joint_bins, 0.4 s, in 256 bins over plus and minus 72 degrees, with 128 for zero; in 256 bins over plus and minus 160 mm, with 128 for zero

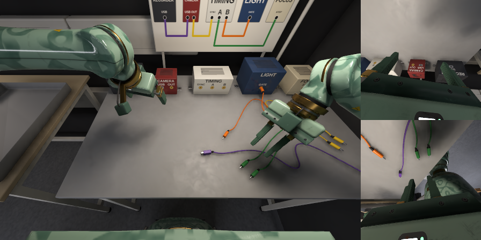R joints 52 63 -36 126 151 -121 -25, 333 -225 124, -30 42 -85, -81 -58 0, 32. L joints 113 38 -99 121 101 -89 97, 496 112 158, 41 -10 -90, 26 97 1, 110. Torso joints 285. Base. Head 0 52. Camera 163 0 463, 61 0 -79, 0 -100 0

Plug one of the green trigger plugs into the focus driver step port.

114 126 130 126 114 133 117 74 128 128 128 128 128 128 128 255 128 128 128 128 128 128
